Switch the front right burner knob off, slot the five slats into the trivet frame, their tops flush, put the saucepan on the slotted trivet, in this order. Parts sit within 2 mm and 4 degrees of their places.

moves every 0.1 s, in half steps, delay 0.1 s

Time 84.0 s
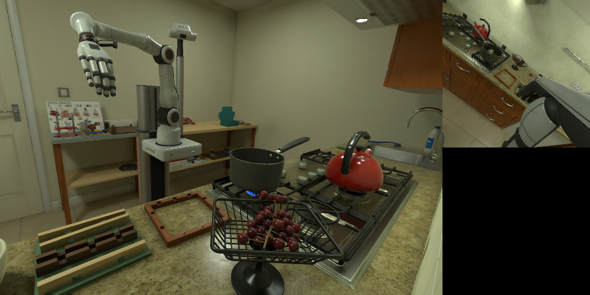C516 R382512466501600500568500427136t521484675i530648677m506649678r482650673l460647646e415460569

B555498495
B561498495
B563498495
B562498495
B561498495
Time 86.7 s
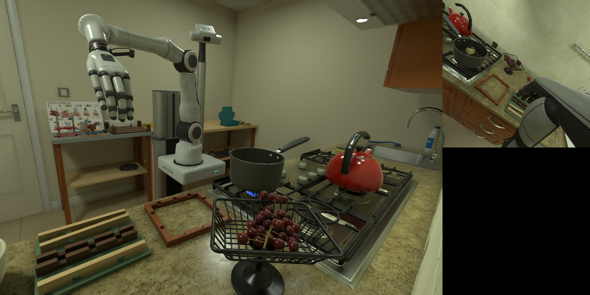C516 R416529423501600501566500425136t521484675i530648677m506649678r482650673l460647646e452476525

R502538501e500540500
R502538501e500540500
R502538501e500542500
R500534500e500542500
R500526500e499540497
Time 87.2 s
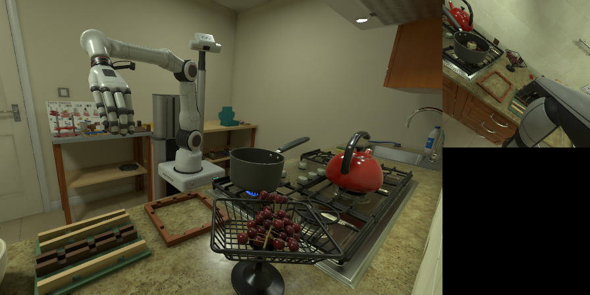C516 R416539423501600501566500425136t521484675i530648677m506649678r482650673l460647646e452485525

R502512501e498522499
hold
hold
hold
hold
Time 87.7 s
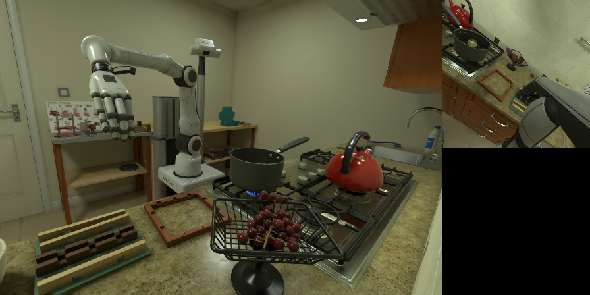C516 R416542423501600501566500425136t521484675i530648677m506649678r482650673l460647646e452490525

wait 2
Ri501500500m501500500r500478502l501493503
Ri503500500m502500500r501439488l503462509
Ri503500500m503500500r503413448l509419487
Rr503436425l509419447
Rr502474439l505454435
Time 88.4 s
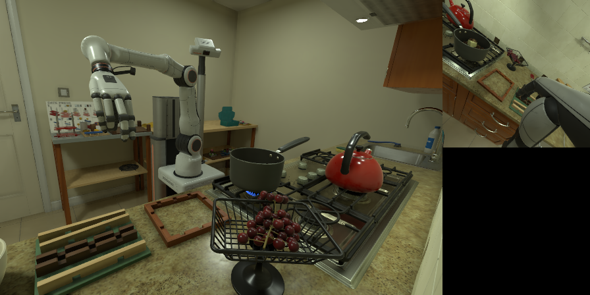C516 R416542423501600501566500425136t521484675i533648677m509649678r485559622l469563631e452490525

Rr501498473l501491459
Ri501500500l501501487
Rt500501500i501496501m500498500r500501498l501502493
R518498499t500507501i500490501m500493500
R538498496t500512501i500486501m500488500r500500499
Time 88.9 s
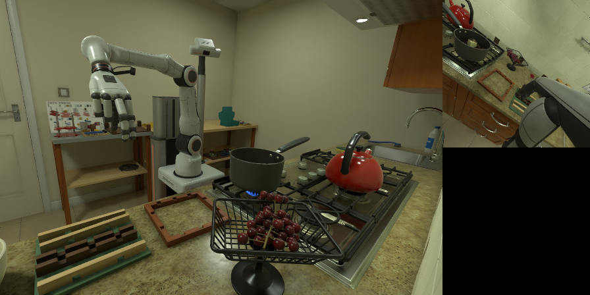C516 R417542423501600501566500425136t521487676i534643678m509646678r486557594l470555585e453490525

R565496494501500498500t500515501i500489500m500488500
R590494491t500513500i500489500m500488500
R603496490501500498500t500513500i500490500m500488500
R607494492502500496500t500513500i500489500m500488500
R609494493t500513500i500489500m500488500
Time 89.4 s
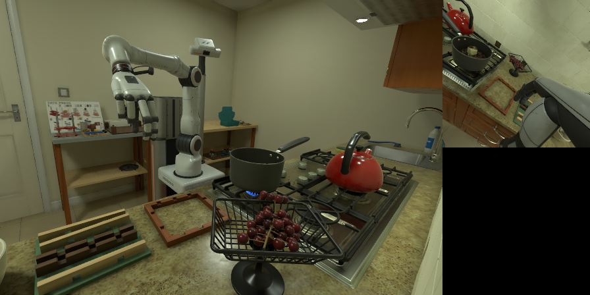C516 R441541421502600503566501425094t522509677i533623678m509626678r486557594l470556584e458489532

R608496494502498496500t500511500i500489500m500488500
R610496500t500510500i500489500m500488500
R611496504500500496500t500509500i500490500m500488500
R610494510500500494500t500502500i500495500m500495500
R608494516t500502500i500497500m500496500
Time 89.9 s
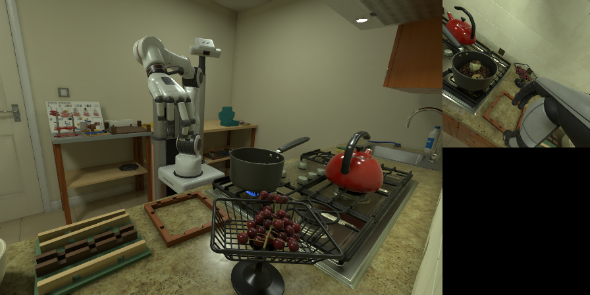C516 R467541421503600505566501425063t522524677i533608678m509609678r486557594l470556584e459490538

R608496520500500494500t500503500
R604494525500500494500i500497499m500497499r500500499
R604494532502500494500t499500500i500499500m500499500r500500499
R602494537t500501500r501500500
R601496543500500494500i500501500r500500501
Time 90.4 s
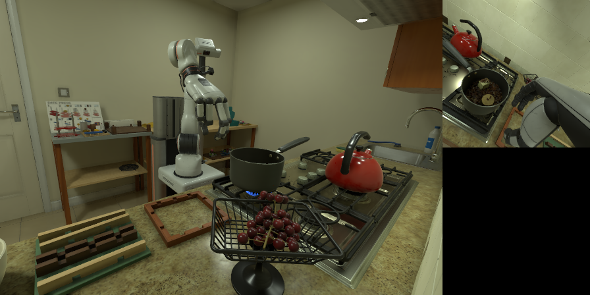C516 R496540428506600507566501425058t521526677i533605678m509606678r486557593l470556584e456490545

R598496546500500494500t500501500
R596496550502500494500
R595498554502498494500
R591502559502498494500
R589506562503500493500
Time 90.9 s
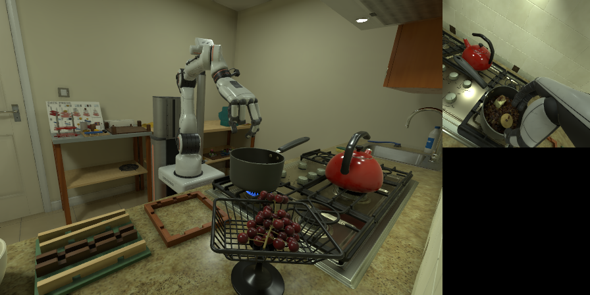C516 R522539441509599509567501425058t521527677i533606678m509606678r486557594l470556584e450492549

R583512566503500493500
R579516571504500495500
R574522578504498495500
R568526577505498493500
R564528582505500493500
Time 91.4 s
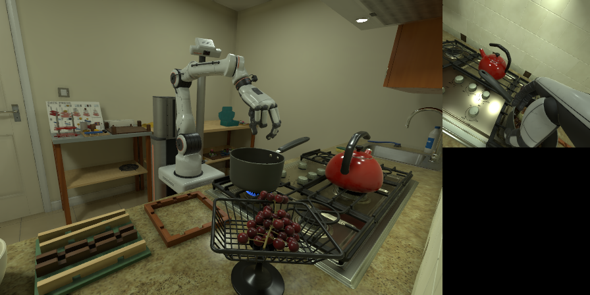C516 R544544460512599512567501426058t521527677i533606678m509606678r486557594l470556584e442492548

R561532583505500493500
R560540581505498493500
R557548573505498493500
R548556556504500495500
R538562535504500495500
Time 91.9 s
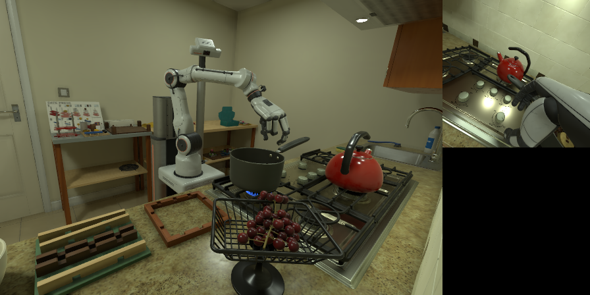C516 R561555481516598514567500426058t521527677i533606678m509606678r486557594l470556584e435493544

R530570517
R523576501504500495500
R519578490
R512576486502500496500
R508562486
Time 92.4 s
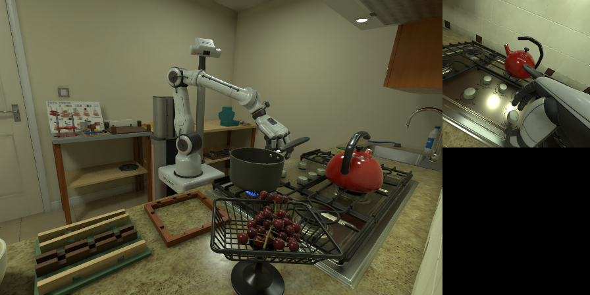C516 R569575484518597517567501426058t521527677i533606678m509606678r486557594l470556584e441491539

R505546487
R504526491
hold
hold
hold
